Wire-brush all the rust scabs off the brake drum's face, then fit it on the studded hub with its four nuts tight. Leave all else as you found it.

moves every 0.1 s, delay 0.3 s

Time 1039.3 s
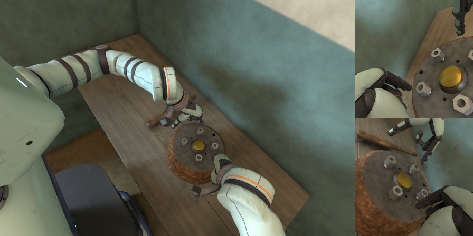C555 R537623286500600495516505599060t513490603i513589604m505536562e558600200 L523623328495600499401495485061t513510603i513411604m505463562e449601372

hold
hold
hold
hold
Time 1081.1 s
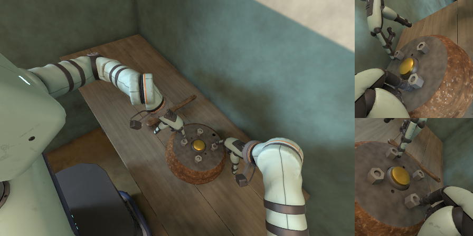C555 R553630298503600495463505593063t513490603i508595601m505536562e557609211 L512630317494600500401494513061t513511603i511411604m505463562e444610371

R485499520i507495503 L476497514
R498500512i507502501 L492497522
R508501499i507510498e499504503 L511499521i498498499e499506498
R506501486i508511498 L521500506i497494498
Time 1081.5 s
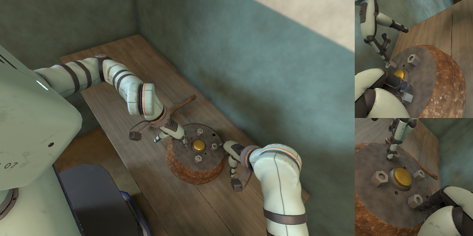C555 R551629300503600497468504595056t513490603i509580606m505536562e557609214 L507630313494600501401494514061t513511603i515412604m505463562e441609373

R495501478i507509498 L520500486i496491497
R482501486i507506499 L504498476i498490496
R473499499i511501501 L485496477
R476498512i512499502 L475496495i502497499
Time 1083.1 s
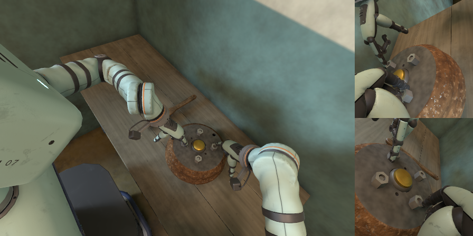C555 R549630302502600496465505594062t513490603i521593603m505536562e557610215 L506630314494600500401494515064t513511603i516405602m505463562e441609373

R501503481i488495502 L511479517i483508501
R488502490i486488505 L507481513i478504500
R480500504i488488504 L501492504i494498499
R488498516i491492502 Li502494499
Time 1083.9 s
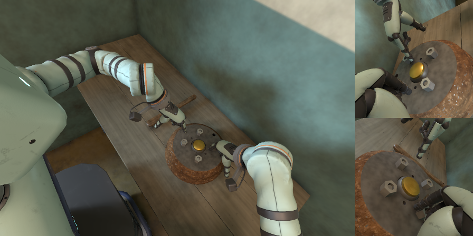C555 R547630301502600495462505592057t513490603i515583606m505536562e557610216 L509623321494600500401494514059t513510603i510414604m505463562e441604375

R496499476i500498501
R482498487i503502500
R476498504i504503500 L498498499
R487498518i504506499
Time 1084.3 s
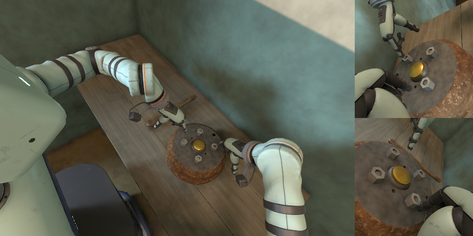C555 R553630298502600495462505592058t513490603i509586604m505536562e557610210 L510623321494600500401494514061t513510603i513411604m505463562e441604375

R503499524i502509497
R516499513i500508497
R522498496i498505498
R511498482i499501500
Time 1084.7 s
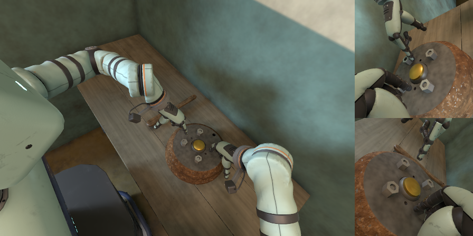C555 R547630302502600495462505592060t513490603i515588604m505536562e557610216 L509623321494600500401494514061t513510603i513411604m505463562e441604374

R494498477i499497501
R481498487i501495502
R474498503i506495503e497506507
R482499517
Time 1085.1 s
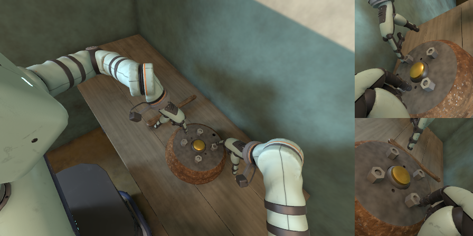C555 R553630297503600495463505593062t513490603i508593601m505536562e557609210 L510623321494600500401494514061t513510603i513411604m505463562e441604375

R499499524i504509498
R516499514i500510497
R523499498i500506497
R512499482i500502499
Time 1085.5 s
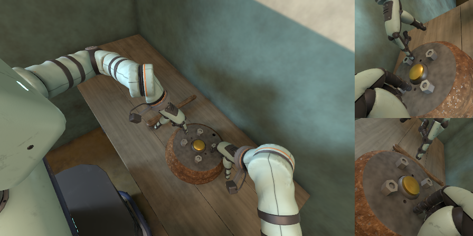C555 R547630302503600495462505592059t513490603i516586605m505536562e556610216 L509623321494600501401494514061t513510603i513411604m505463562e441604374

R495499475i499499500
R480499486i500497501
R473498502i505498501
R483498518i505505499
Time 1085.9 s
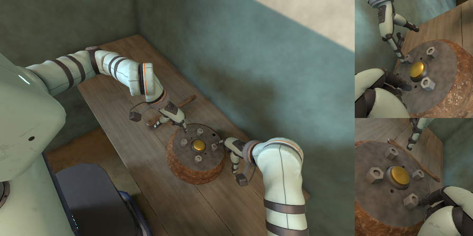C555 R553630297503600495463505593061t513490603i509592602m505536562e557609210 L510624321494600500401494514061t513510603i513411604m505463562e441604374

R500498525i503510497
R516499515i500514496e499502515
R525498502i495521493e500501503
R522487501i489522492
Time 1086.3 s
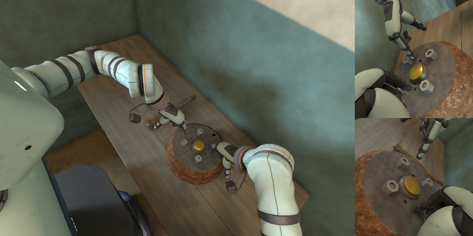C555 R547630301502600495462506592053t513490603i519574608m505536562e557609215 L509623320494600501401494514061t513510603i513411604m505463562e441604374

R496500504500501500500t500502501i483516494
R490506506i476512495
Ri490497500
Ri499491504
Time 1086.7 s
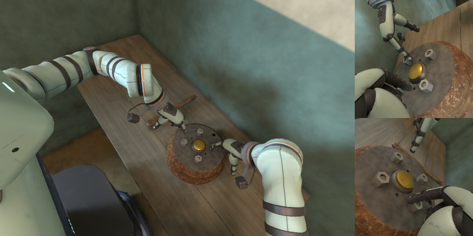C555 R552627300503600495459506591062t513490603i525592603m505536562e557609216 L509623320494600501401494514061t513510603i513411604m505463562e441604374

Ri503491504
R498496499i504493504 L498496498
R499491499i504492504 L499491500
R502485498i503491504 L500489499
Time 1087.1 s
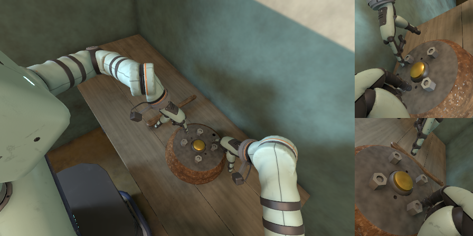C555 R550630302502600495460505592060t513492604i510594601m505536562e557610216 L509623321494600500401494514061t513510603i513411604m505463562e441604375

R510482497500501500500i501491503 L499498497
R514484497501502500500i500496501 L498507496501500499500
R508490498501502500500i499502499 L498506497
R501496499i499505498
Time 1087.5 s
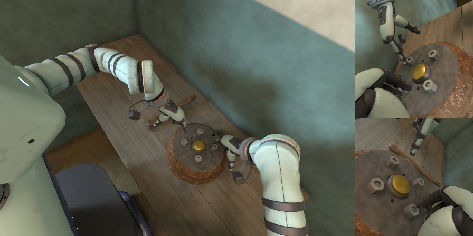C555 R551626302502600495461505592056t513492604i514586605m505536562e558606216 L509621321494600500401494514061t513510603i513411604m505463562e442602375

hold
hold
hold
hold
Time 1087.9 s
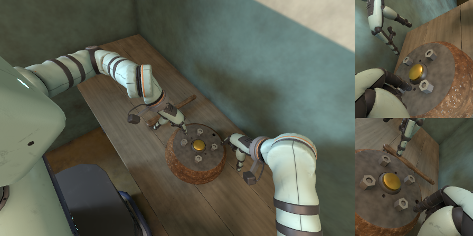C555 R554623301502600496463505593055t513492604i513583606m505536562e558605215 L509623320495600501401495514061t513510603i513411604m505463562e442604375

hold
R499499499 L498498499
Ri500504499
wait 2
R498496500500497500500t500506500i500496500 L500496499500498500500t500497501i500508501
R497493501500493500500t500511501i500490501 L502493498500496500500t500491501i500514501
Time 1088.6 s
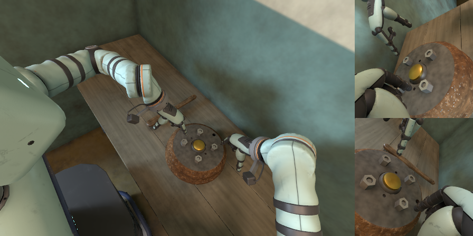C555 R554623301502600496463505593056t513492604i513585605m505536562e558605215 L509623320495600501401495514061t513510603i513411604m505463562e441604375

R497491502500489500500t500513500i500488500 L503490498500495499500t500489501i500515501
R496489503500485500500t500512500i500489500 L504488497500493499500t500488500i500513500
R495487504500482501500t500511500i500490500 L505487496500490499500t500489500i500513500
R494487505501480501500t500512500i500489500 L507487495500489499500t500489500i500511500
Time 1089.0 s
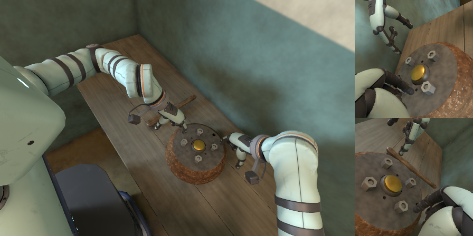C555 R553621302502600496451505587039t513504605i513575606m505536562e559604217 L510620319496600501400495507044t513501605i513426605m505463562e443601375

R491489507501478501500t500504500i500496500 L512490494500488498500t500488500i500505500
R490492509501477501500t501518497i502483497m500500498 L515496492500486498500t500501500i500501500
R489498510501477501500t499500500i500497500m500501500 L514504492500486499500t500491499i501511498m500500499e520499489
R489503509500478500500t500503499i500494499 L510511493500487499500t500500499i500501500m500500501
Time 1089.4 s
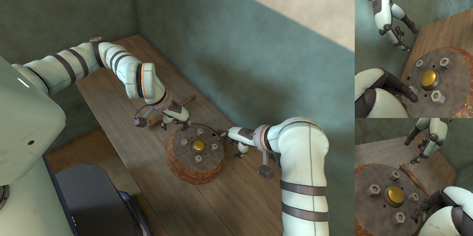C555 R551616304502600497429503570024t513514605i513565606m505536562e559600225 L514616318497600500400497492026t513489605i513437605m505463562e450594373

R491508507500478500500t500496501i499505501m500500501 L506514495500488498500t500496500m500500501
R493510506501478501500t500498500 L504512497501490498500t500491499i500506499m501500500
R495510504501479501500 L502510498501493499500t502478495i503520494m500500497
R496510503500481500500 L501508498500495499500t500499500i500499500m499500500
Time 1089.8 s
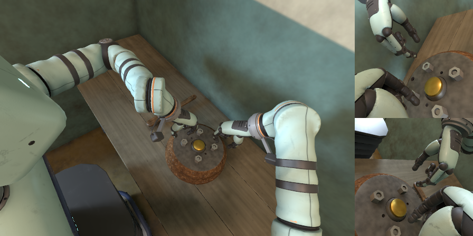C555 R547618308501600498409502542016t513519604i513558605m505537562e557598235 L519621315499600499404499472022t513486604i513440605m505463562e457594369

R496509502500486500500 L501507498i499490502m500500501
R497508501500490500500 L500507499
R498508500e495507508 L499506499500500500500
R498508500 L499506499
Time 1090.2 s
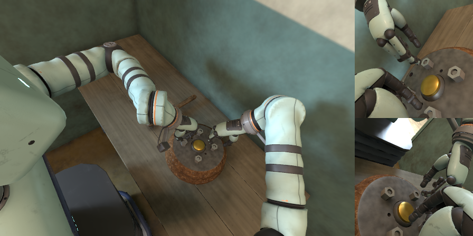C555 R546623310500600499401500515019t513517604i513561606m505536562e555598242 L520625314500600500407500464011t513478604i514444604m505463562e459595367

R498509500 L499506499
R499509499 L499506499t500501500
R499508499 L499505499
R499506500 L499503499
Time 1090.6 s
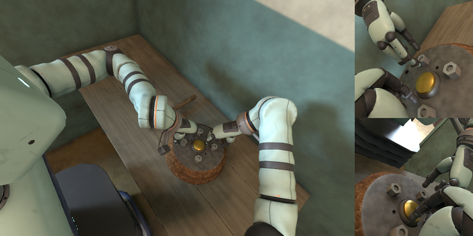C555 R545628310500600499401500511019t513517604i513561606m505536562e554601243 L520629314500600500407500464019t513482604i513439605m506463562e458598367

R499503500 L499501499
hold
R499498499
hold
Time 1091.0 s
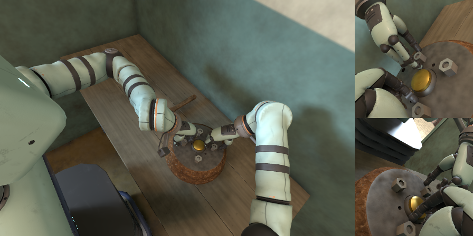C555 R545631310500600499401500511019t513517604i513561606m505536562e553603243 L520631314500600500407500464019t513483604i513439605m506463562e458600367

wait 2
Rt500505501i500494500 Lt500495500i500505500
hold
Rt500505500i500494500 Li500505500
Rt500506500i500494500 Lt500496500i500505500
Rt500505500i500494500 Li500505500
Rt500505500i500494500 Lt500497500i500505500
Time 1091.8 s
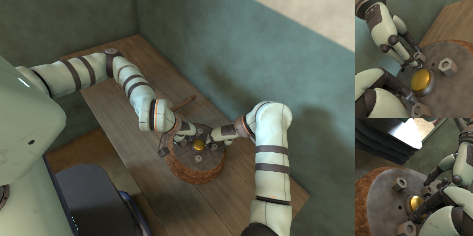C555 R545631310500600499401500511012t513521605i513556606m505536562e553603243 L520631314500600500407500464012t513478604i513444605m506463562e458600367

Rt500507498i501491498 Lt500497500i500500499
Rt502522491i504477490m500500498 Lt500496500i500499499
Rt504535481i507465478m500500497 Lt500494498i501510497
Rt505539477i509462474 Lt502479492i504525490m500500498
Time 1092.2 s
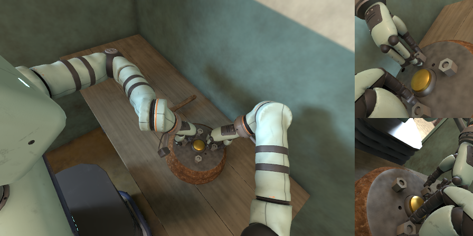C555 R545631310500600499401500511007t513525605i513553606m505536562e553603243 L520631314500600500407500464008t513476604i513446606m506463562e458600367

Rt505538478m500500497 Lt504467483i507536480m500500497
Ri508463475 Lt505464479i508538476
R499498499501502500500m500500497 L498498499500503500500m500500497
R499498499501508500500 L498498499500507500500
R499498500500515500500 L498498499500513500500m500500497
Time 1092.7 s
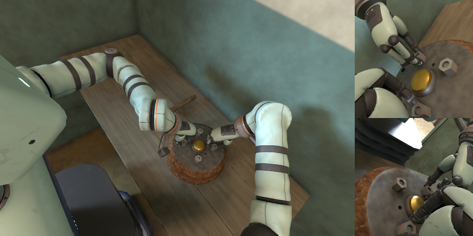C555 R545631311500600499401500511005t513527604i513551606m505537558e553604243 L520631314500600500407500464005t513473604i514449605m506463560e458600367

R499499500500521500500m500500498 L497498500500519500500
R499498500500524499500 L497498499500522500500
R499498500500525499500 L497498499500523500500t502466481m500500498
R499498501500525500500t510537478i507464475m500501498e499513486 L496498499499524500500e485512503
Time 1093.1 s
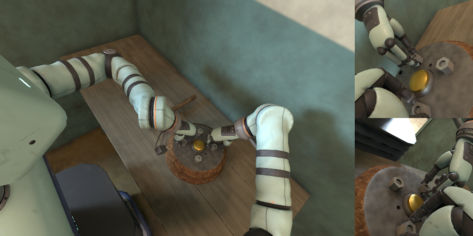C555 R545631310500600500404500527005t511527604i514551606m505537556e554607238 L520631314500600500402500478004t515472603i513447605m506463557e454603369

R500498502500525500500 L496498499499524500500
R500498502501525500500t514538478i507465476 L496498499499524500500t497469482i509540475m500500498
R501498501501525499500 L496498499499525501500
R502498501500526499500 L497498498499525501500t494471483i509541474m500499498
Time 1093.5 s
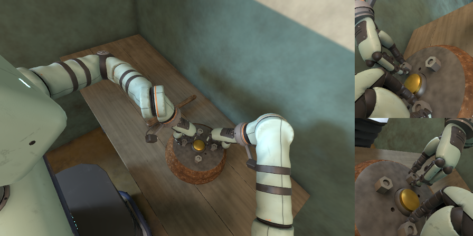C555 R545631310500600499423501563004t505527603i515549605m505538553e554612231 L520631315500600500401500517002t520469603i512446606m506463555e447607371

R502498501500526500500t518538478i506467478 L497498498499524500500
R503497501501526500500t515537480i506467477 L497498498499525501500t492473484
R503497501501526499500e499504493 L497498498500525501500
R504497500500520499500 L496498498500520501500
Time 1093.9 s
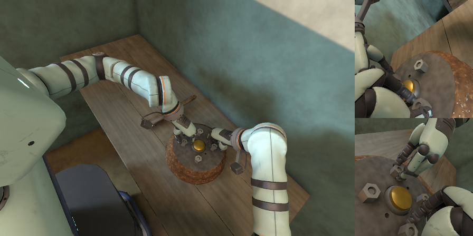C555 R544631311500600499447501585003t502527603i515548604m505538553e554614224 L520631315500600500411500546001t522467602i512444606m506463553e445608371

R504497500500510499500 Lt489475485i509543473
Rt520532483 L496498497499504501500t495473483i510543474
hold
hold
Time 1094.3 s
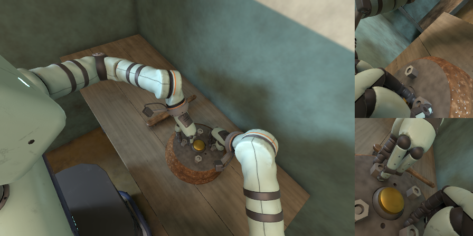C555 R544631311499600500475500597000t496532600i516545604m505538553e554615222 L520631316501600500428500569000t524465601i512443606m506462553e446607371

R504497498499493498500t520528487i503472481 L498498495500494501500t496486493i504525491
R504496498500487498500t517512497i501486492m500499504 L500498493500487501500t499501500i500501500e503502498
R504497498500490498500t516492504i498507500m500500506 L500499493500491501500t499501500i500498500
R504497498t515485505i497516502m500499508 Lt499500500i500497500
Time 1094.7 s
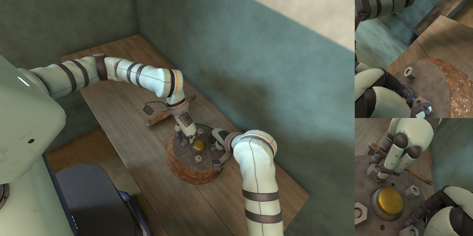C555 R544631311499600500475499597000t495533600i516545604m505538553e554615222 L520631316501600500427501569000t525465601i512443606m506462553e446608371

Rt517486504i497517502m500500506 L500499498500500501500t500501500i500498500
Rt513490501i497512500m500499503 Lt500501500i500497500
Rt504497500i499503500m500500501 Lt495511501i500494499m500501504
Rt499500500i500499500 Lt491515502i500497499m500501505
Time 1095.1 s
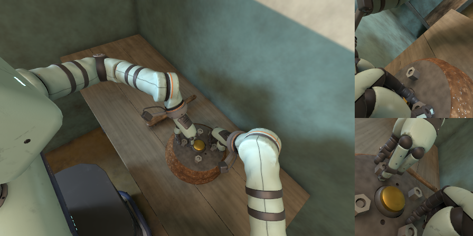C555 R545631310500600500464500593016t510519605i513559605m505537561e554615223 L520631314500600500420500561005t525469602i512441606m506462552e447608371

Lt489514502m499500505
R499498499 Lt493506501i501501500m499500505
R499493499 L499493499m500500505
R499484499t500501500 L499484500
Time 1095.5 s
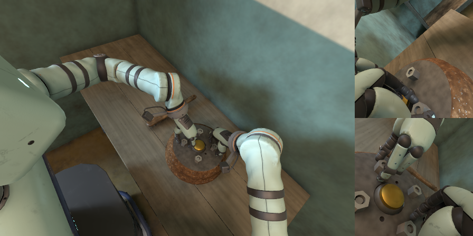C555 R545631311501600500464500593021t514516605i512563605m505536562e554614223 L520631314500600500420500561017t519480604i512437605m506463556e447608371

R503480492 L502475502500494500500t499499500m500500502
R509482479 L508469506500485500500
R515486467 L516473512500476500500
R519489459e503495466 L526485519500469500500
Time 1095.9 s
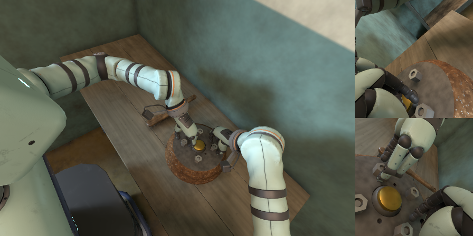C555 R545627310501600500464500593020t513517605i513562605m505536562e556611222 L521627314500600500420500560020t514483604i513438605m506463562e448603372

R521491456e501495462 L527501520500468500500
R522491455e499493461 L520516516501471500500
R521491457 L511521510501479500500
R519492461 L504519504
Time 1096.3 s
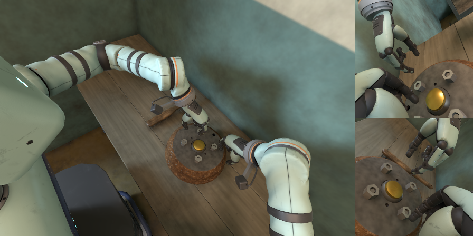C555 R554621293501600500464500593019t513517605i513562605m505536562e557608206 L531619322499600499402499519020t513483604i513438605m505463562e453595371

R514493468 L500516502500498499500
R509495478 L499514501
R505496488 L498510500
R502497496
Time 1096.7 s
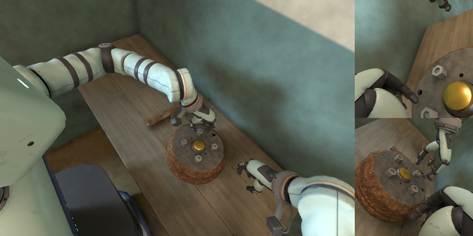C555 R562618276501600501464500593019t513517605i513562605m505536562e555604191 L534628324499600499400499500020t513483604i513438605m505463562e454599370

R500499499499500500500 L499500500
hold
hold
Lt500496500i500504500
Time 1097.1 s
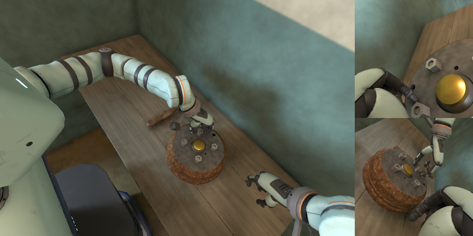C555 R563618273500600500464500593019t513517605i513562605m505536562e555603188 L534631325500600499400500500020t513483604i513438605m505463562e453601369

hold
Lt500496500i500504500
Lt500496500i500505500
hold
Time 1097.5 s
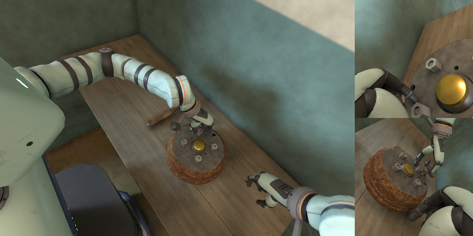C555 R563618272500600500464501593019t513517605i513562605m505536562e555603188 L534631325500600499400500501015t513480604i513441605m505463562e453601369

Lt500496500i500505500
Li500505500
Lt499497500i499500500
Lt499500500i500502499
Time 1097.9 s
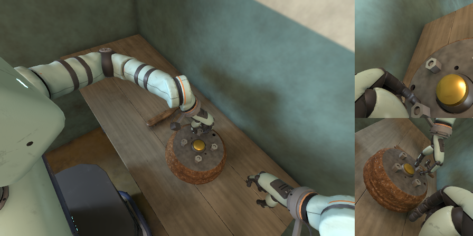C555 R563618272500600500464501593019t513517605i513562605m505536562e555603188 L535631325500600499400500501008t513475604i513446606m505463562e453601369

Lt501485495i503517494m500500499
Lt504471487i506531485m500500497
Lt505463478i508537476
L498498499500502500500t505464479m500500497
L497497500500506500500t505463479i508536477m500500497
L497497500500512500500t505464479
L497498500500518500500m500500497
L496498500500521500500
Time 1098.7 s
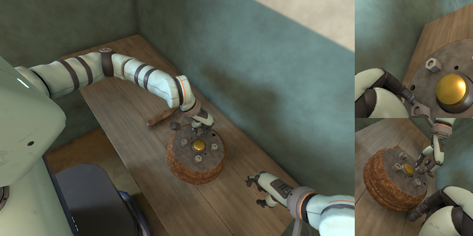C555 R563618273500600500464501593019t513517605i513562605m505536562e555603188 L534631325500600500400500503004t513472604i513448605m505463559e453601370

L496497501500523500500
L495497501500523500500m500500498e498506499
L495498501500523500500t502466480m500500498
L495498501500523500500t501468481i509539475
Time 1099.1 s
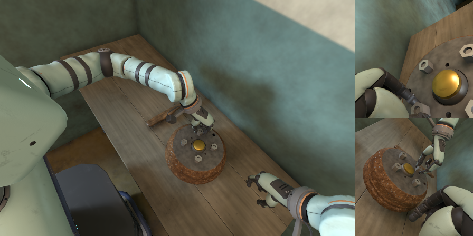C555 R564618273500600500464501593019t513517605i513562605m505536562e555603188 L534631325499600500406500534004t515471603i513447605m505463555e451602370

L496497501500523500500
L496497501500524500500t498470482m500499499
L496497500500524500500
R497497500 L496497500500523500500
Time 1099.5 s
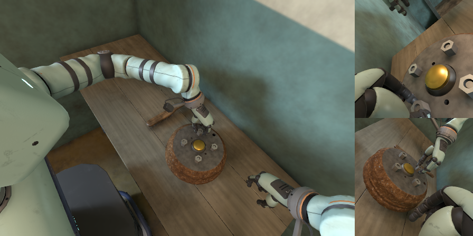C555 R564618272500600500464501593019t513517605i513562605m505536562e555603188 L534631326500600500422500563002t519469603i512445606m505463554e452604369

L496497500500524501500
L496497500500524501500t494471483i509541474
L496497500500524500500
L495497500500519500500t491472484
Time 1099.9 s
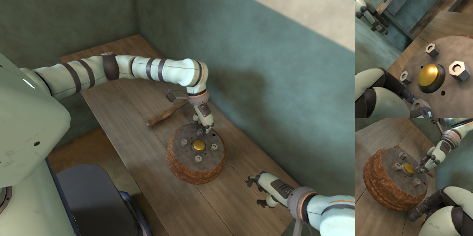C555 R564618273500600500464501593019t513517605i513562605m505536562e555602188 L535631326500600500448500585002t522468602i512444606m505462553e456603367

L494497500500510501500
Lt488473484
Lt495471482i509541476
hold
